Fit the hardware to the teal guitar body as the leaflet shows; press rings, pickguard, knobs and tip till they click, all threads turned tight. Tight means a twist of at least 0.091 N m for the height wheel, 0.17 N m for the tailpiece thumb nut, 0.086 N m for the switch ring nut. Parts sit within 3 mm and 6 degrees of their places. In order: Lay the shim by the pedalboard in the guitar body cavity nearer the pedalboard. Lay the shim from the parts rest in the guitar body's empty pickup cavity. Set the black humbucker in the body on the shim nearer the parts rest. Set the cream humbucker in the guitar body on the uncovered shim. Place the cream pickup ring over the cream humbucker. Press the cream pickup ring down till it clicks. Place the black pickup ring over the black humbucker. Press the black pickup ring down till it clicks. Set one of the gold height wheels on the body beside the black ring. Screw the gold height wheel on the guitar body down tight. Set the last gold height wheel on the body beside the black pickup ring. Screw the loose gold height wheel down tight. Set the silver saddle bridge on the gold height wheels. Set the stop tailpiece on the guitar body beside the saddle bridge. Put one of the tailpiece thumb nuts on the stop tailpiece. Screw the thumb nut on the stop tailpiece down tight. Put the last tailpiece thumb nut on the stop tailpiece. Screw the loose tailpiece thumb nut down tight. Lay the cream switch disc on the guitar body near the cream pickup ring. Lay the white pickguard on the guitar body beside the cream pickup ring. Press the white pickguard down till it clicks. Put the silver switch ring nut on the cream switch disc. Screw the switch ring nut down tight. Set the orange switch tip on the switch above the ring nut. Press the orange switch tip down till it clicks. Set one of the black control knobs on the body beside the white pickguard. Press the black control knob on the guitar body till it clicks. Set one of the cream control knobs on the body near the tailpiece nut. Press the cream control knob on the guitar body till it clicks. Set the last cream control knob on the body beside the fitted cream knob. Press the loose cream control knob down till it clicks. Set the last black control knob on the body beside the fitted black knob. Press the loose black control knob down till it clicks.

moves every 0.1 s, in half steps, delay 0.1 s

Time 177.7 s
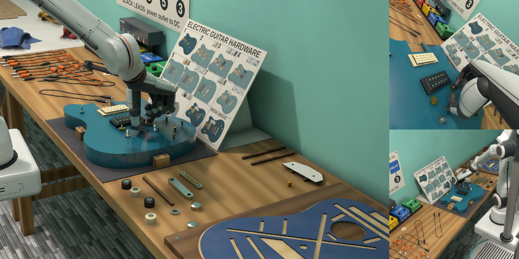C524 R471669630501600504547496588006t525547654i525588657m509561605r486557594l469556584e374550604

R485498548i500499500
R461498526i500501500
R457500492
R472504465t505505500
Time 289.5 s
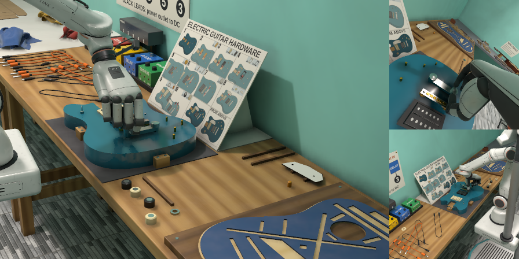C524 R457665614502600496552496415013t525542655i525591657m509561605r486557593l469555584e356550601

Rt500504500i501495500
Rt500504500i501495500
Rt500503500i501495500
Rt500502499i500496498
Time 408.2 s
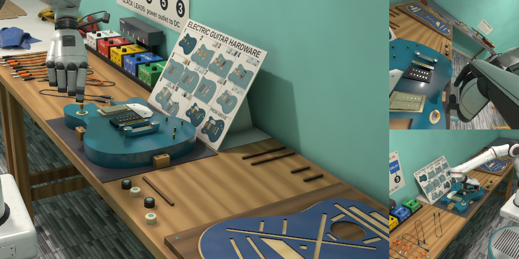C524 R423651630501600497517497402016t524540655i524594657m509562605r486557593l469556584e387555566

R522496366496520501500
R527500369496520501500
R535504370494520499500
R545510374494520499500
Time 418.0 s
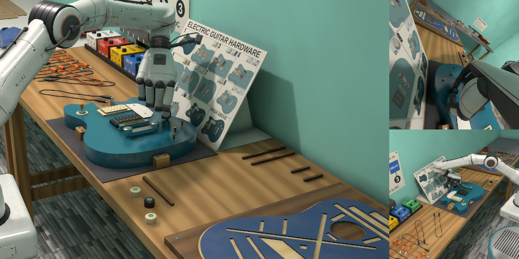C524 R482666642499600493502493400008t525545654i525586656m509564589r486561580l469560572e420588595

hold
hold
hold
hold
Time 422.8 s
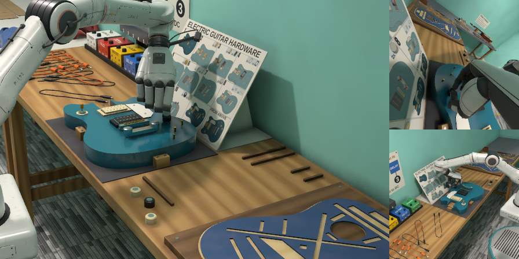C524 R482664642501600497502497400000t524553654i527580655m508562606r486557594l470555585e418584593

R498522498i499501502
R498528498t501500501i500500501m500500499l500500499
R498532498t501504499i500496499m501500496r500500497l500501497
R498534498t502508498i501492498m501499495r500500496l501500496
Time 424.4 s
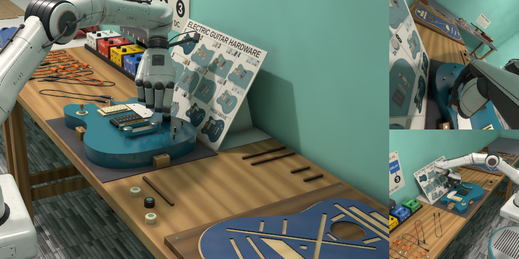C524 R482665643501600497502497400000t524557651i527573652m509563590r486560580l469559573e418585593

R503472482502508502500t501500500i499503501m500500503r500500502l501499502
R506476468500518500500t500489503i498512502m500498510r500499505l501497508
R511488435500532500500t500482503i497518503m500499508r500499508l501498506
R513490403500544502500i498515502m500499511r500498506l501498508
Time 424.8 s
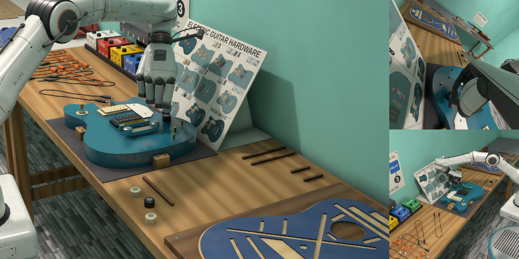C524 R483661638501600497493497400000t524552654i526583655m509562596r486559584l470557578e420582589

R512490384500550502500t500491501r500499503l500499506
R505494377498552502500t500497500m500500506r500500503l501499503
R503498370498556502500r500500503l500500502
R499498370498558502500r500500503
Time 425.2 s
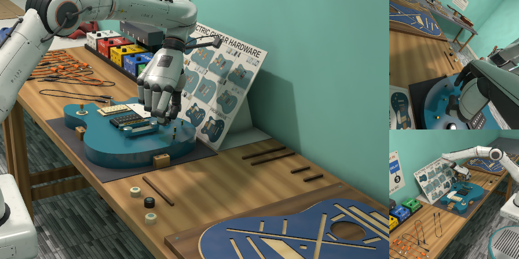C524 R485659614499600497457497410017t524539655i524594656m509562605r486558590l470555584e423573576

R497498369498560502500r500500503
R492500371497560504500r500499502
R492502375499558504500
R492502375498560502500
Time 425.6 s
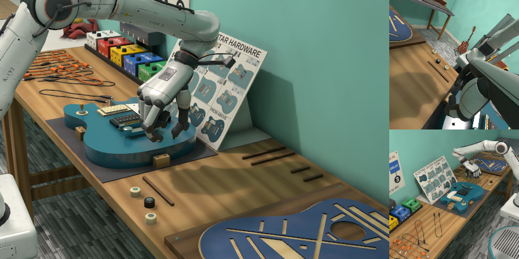C524 R484660586497600498423496437017t524539655i524594656m509562606r486558593l469555585e424566560

R490504372498558502500
R488508372499558504500
R487510376499556504500
R489514380498554502500
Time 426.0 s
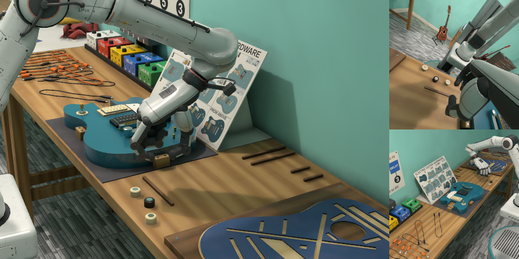C524 R482661559495600500403495477017t524539655i524594656m509562606r486557594l469555585e423562545

R489522390498550502500
R489530401498544502500
R491538423498536500500
R494542452500526500500
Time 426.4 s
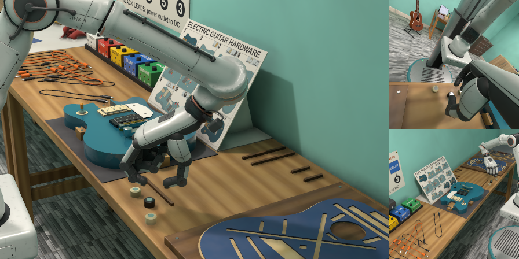C524 R480667537494600501401494512017t524539655i524594656m509562606r486557594l469555585e424562535

R496536477500516500500
R498524489498508500500
R498508498
R500502500
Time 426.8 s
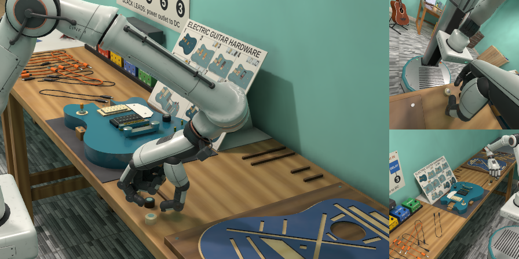C524 R479674532494600501403494524017t524539655i524594656m509562606r486557594l469555585e426563532

R500498502500500498500
hold
hold
hold
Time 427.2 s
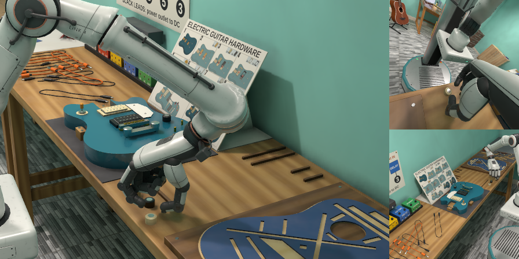C524 R480674532495600501403494524017t524539655i524594656m509562606r486557594l469555585e426563533

hold
hold
R498500502
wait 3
R496500497
R497504495
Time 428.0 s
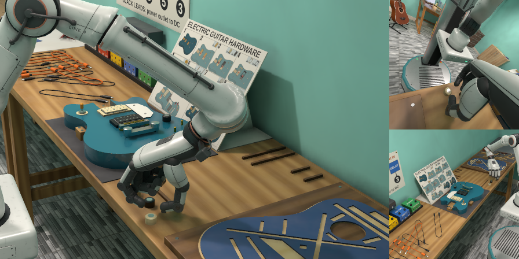C524 R479674533495600501403494524017t524539655i524594656m509562606r486557594l469555585e426563533

R495508493
R495510495
R497510495
R499508496
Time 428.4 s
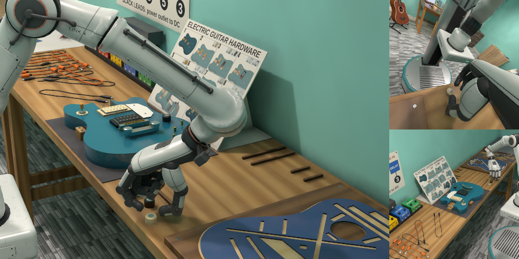C524 R479676531494600501403494524017t524539655i524594656m509562606r486557594l469555585e426563532

R497508495
R497508495
R499510496500500500500
R499510496
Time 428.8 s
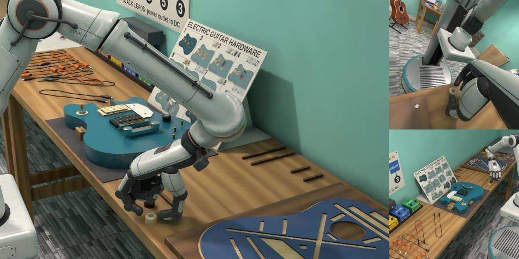C524 R479678531494600501403494524017t524539655i524594656m509562606r486557594l469555585e427564532

R499510496
R496510497
R498510500
R498510500
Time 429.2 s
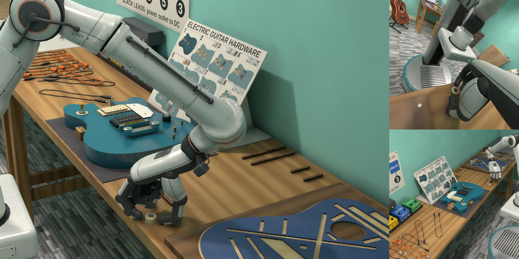C524 R479680530494600501403494524017t524540654i524594656m509562606r486557594l469555585e428565531

R498498500
hold
hold
hold
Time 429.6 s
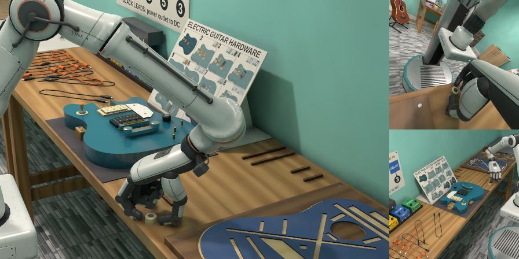C524 R479680530494600501403494524017t524539655i524594656m509562606r486557594l469555585e428565531

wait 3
R500498500t500502500i500497500
R500498500500500502500t500505500i500495500
R498498502
Ri500495500
R498498500t500502500i500495500
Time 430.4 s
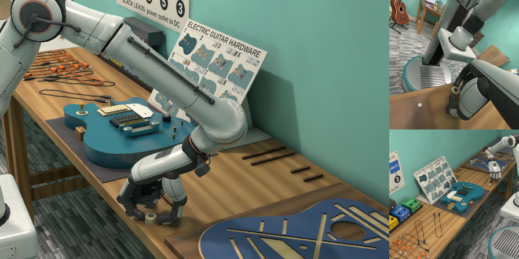C524 R479680530493600501403493524011t524544655i525590656m509562606r486557594l469555585e429565532

Ri500495500
Rt500499499i500499499m499500499
Rt501502498i501497498m500500497r500500498l501500497
Rt501505497i501495497m500499495r500500496l501501496
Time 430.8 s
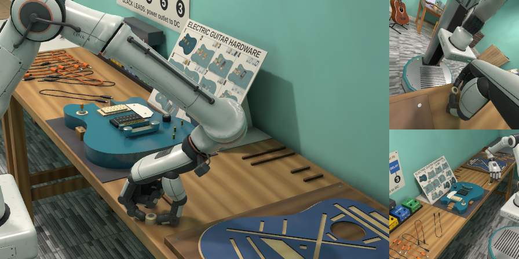C524 R479680530493600501403493524010t524543655i525587657m509562605r486557593l469555585e429565532

Rm500500495r500500496
Rt501507498i501494498m500500495r500500496l501501496
Rm500500496r500500496
Rm500500496r500501496l501501497
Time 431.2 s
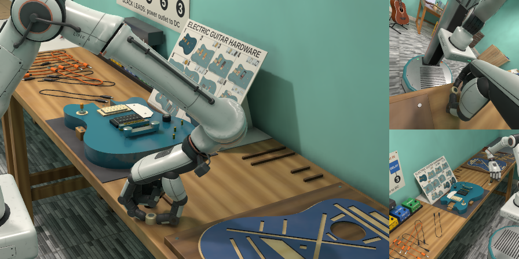C524 R479680530493600501403493524008t525545654i525586656m509562598r486557588l470557579e429565532

Rm500500496r500501496l500501497
Rm500500496r499501496l500501497
R498498500m500500496r499501496l500501497
R498492500
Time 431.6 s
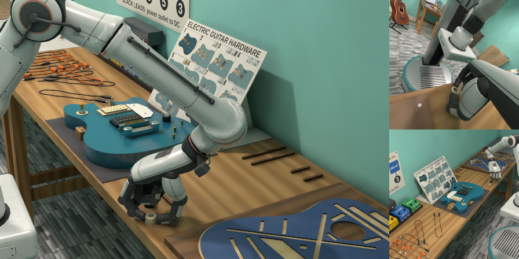C524 R479680530493600501403493524008t525545654i525586656m509562593r486558583l470558575e429565532

R498484500m500501497r500502497l500501497
R498478500
R500476500m500502498r500502498
R499470504500496500500
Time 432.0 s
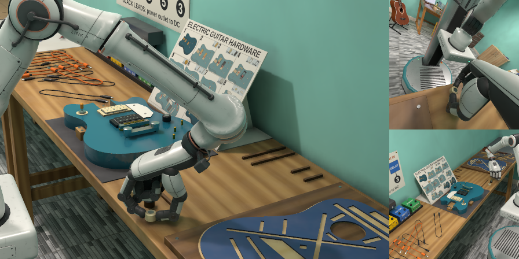C524 R479677530494600501403493524008t525545654i525586656m509563590r486560580l469559572e427564532

R500460512500490500500
R503450543500476500500
R505444576500462500500
R508454601500454500500
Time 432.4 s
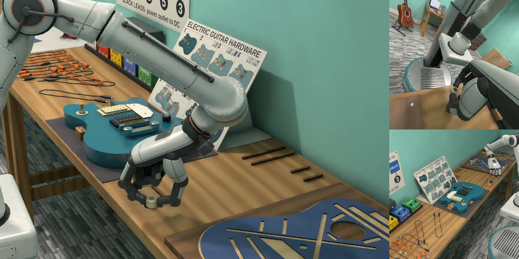C524 R479668536494600501401494511009t525545654i525586656m509564589r486561579l469559572e423561537

R510470616500450500500
R509484623500448502500
R508490625500446502500
R511494624500446500500
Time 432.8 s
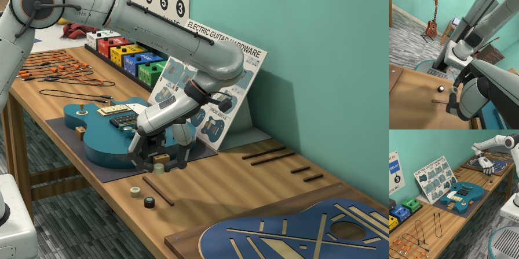C524 R481661561493600498404493473009t525545654i525586656m509564589r486561579l469559572e424564550

R510496626500446498500
R508498625502448498500
R509500623502448498500
R510502617502450498500
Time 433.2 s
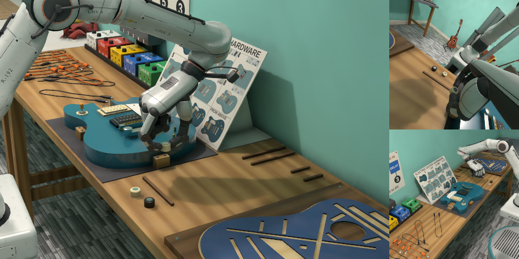C524 R484661588495600496422493437009t525545654i525586656m509564589r486561579l469559572e426570566

R510504605502456498500
R508506591502464498500
R506508568502472498500
R503508541502480498500
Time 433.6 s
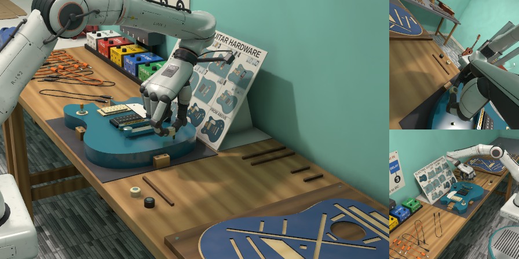C524 R486662610496600494445493417009t525545654i525586656m509564589r486561579l469559572e427578578

R503506519502488498500
R503502505502494498500
hold
hold
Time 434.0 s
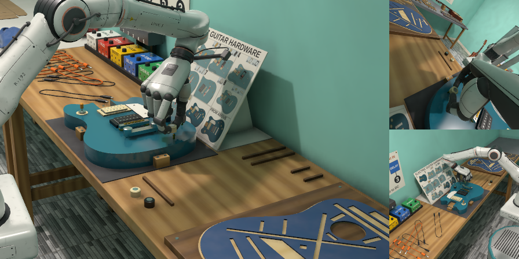C524 R486664614497600494452493412009t525545654i525586656m509564589r486561579l469559572e427579580

hold
hold
hold
R501498496
hold
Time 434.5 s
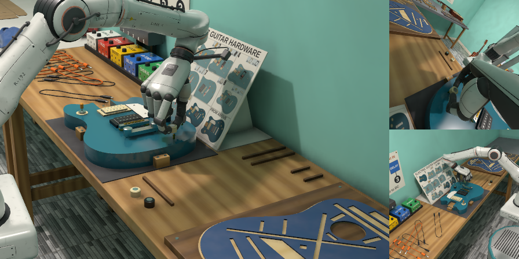C524 R487663614497600494452494413009t525545654i525586656m509564589r486561579l469559572e427579580

R499498496
hold
hold
R505500495499500504500
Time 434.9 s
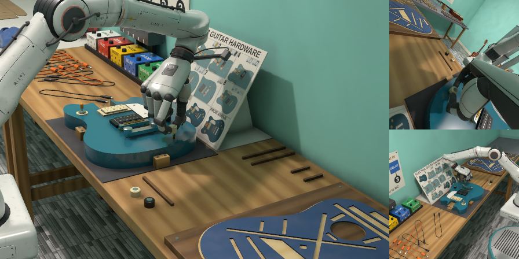C524 R487663614497600494452494413009t525545654i525586656m509564589r486561579l469559572e427579580

R507502493
R505504493499500504500
R501502496
R501502496
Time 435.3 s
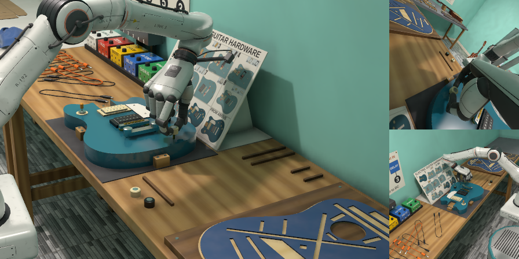C524 R488664613494600494452492413009t525545654i525586656m509564589r486561579l469559572e429581580

R498502498
R498506498
R498508498
R498506498
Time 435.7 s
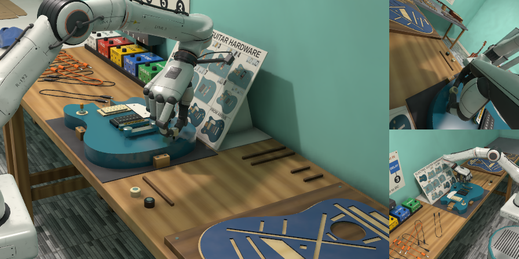C524 R488666613494600494452492413009t525545654i525586656m509564589r486561579l469559572e429581581

hold
hold
R500504498t501508498i501491496m500500501r499500501l500500501
R500508498t501509497r500500501
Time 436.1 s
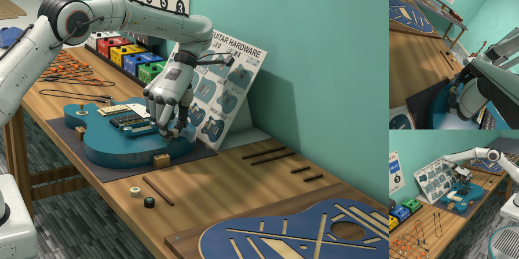C524 R488667613494600494452492413009t525545654i525586656m509564589r486561579l469559572e429581581

Rt500503499i500497499
R498500498t500499500i500501500m500500499r500500499l500500499
Rt500498500i500502500r500500499
Rt500498500i500502500
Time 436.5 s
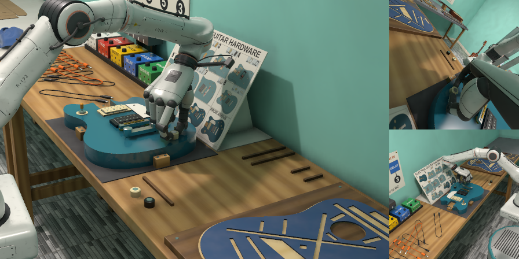C524 R488668613494600494452492413011t525543654i525587656m509564589r486560579l468559572e429581581

Rt500498500i500502500l501500500
Rt500496500i500503500
Rt500498500i500504500m500499504r500499502l501498503
Rm500499508r500496505l501497504
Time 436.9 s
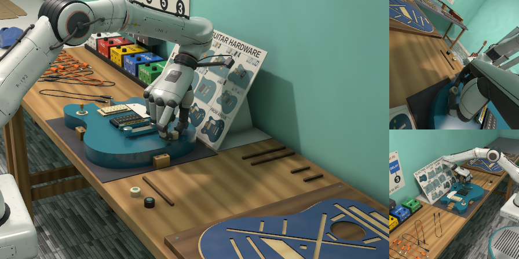C524 R488668613494600494452492413016t525540654i525591656m509564590r486560580l469559573e429581581

Ri499502500m500499508r500498508l501497508
R498496498m500500509r500499505l500500505
R498480498m500499508r500500503l501500503
R498464498t500504500i500497500m500499507r500500507l501499505
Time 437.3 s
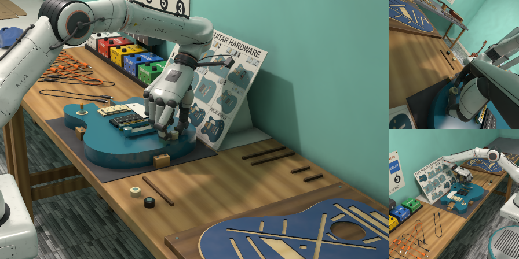C524 R487666613494600494452492413016t525540654i524593656m509562602r486557587l469557580e429581581

R499472496503500494500t500509500i501492500l501499505
R499490496505500493500t500502500i500498499
R498500498505500495500t501509497i502491496m500500497r499500498l500501499
R500498498t500500501i501496500m500501500r499500500l501500500
